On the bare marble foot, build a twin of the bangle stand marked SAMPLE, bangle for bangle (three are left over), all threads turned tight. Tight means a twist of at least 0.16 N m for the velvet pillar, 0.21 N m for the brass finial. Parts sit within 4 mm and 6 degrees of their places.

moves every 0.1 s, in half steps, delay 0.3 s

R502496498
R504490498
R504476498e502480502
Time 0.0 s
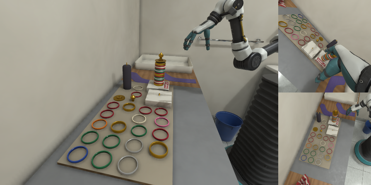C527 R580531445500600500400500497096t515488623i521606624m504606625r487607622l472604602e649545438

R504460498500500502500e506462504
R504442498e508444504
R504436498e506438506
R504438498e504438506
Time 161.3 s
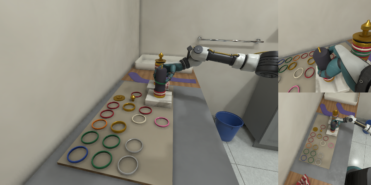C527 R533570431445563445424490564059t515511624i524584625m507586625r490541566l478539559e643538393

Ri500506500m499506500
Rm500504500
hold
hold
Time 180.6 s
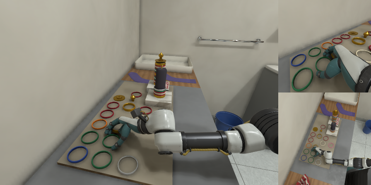C527 R476603351434571475456490589066t519506624i524585626m507587625r490541562l478539556e595564321

R502468498t499505501
R506450508t501504500r500500501
R515438525
R525426551
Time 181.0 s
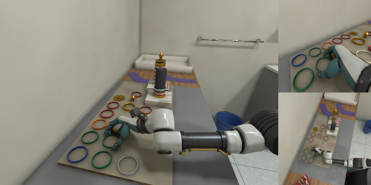C527 R475602350435572476456491590064t516507624i524585626m507587626r490541562l478539556e595564320

R536422572
R544418586
R552418588
R560420587
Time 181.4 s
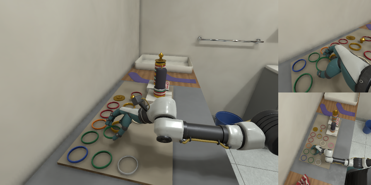C527 R478590357435572476457490590064t517508624i524585626m507587626r490541563l478539556e597566324

R564420583
R568418581
R570418579
R572418577
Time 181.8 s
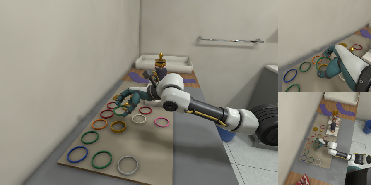C527 R486578371435572476457490590064t517508624i524585626m507587626r490541563l478539556e601568333

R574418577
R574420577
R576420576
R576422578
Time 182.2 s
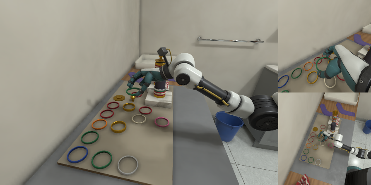C527 R500561389435572476457490590064t517508624i524585626m507587626r490541563l478539556e611566354

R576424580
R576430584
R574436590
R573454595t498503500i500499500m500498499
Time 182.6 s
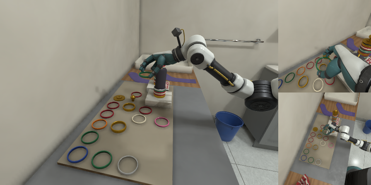C527 R512549402435572476457490590064t517508624i524585626m507587626r490541563l478539556e620561370

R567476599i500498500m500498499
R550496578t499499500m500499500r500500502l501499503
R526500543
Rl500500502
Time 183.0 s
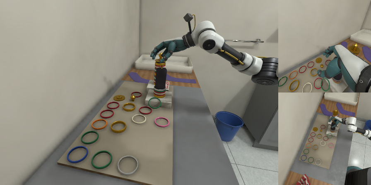C527 R527538421435572476456490589058t516511624i524585626m507584625r490541563l478539556e646535395

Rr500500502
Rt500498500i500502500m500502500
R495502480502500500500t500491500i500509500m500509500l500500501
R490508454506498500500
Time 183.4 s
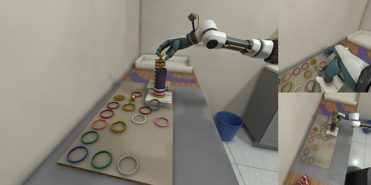C527 R532538429435572476456491589058t515510624i524584626m507583625r491541565l479539559e651526398

R482522425510498498500
R479536407516496495500
R479556401522496495500
R481570403528494495500
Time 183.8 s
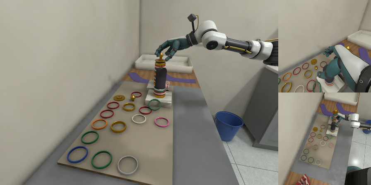C527 R531540425435572477456489589074t515503624i524592626m507591625r491541566l478539560e649532396

R486586415532494494500
R487598429536492494500
R488610457536492494500
R487616485532492496500
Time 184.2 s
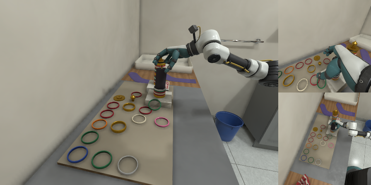C527 R527551408438577486453477585076t515501624i524592626m507592625r491541566l478539560e642557381

R489614511526494499500
R493612526520494501500
R497598530514496501500
R503582526510498500500
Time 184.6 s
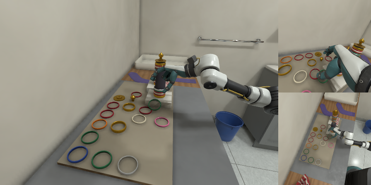C527 R525569401441580499448463577076t515501624i524592626m507592625r491541566l478539560e640569367

R503550514
R502524506
hold
hold
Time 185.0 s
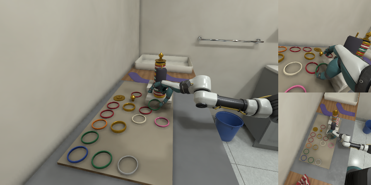C527 R524588407441580506446455571076t515501624i524592626m507592625r491541566l478539560e641573361

hold
R498508494500498500500
R496520492502496498500
R496524496
R500518502
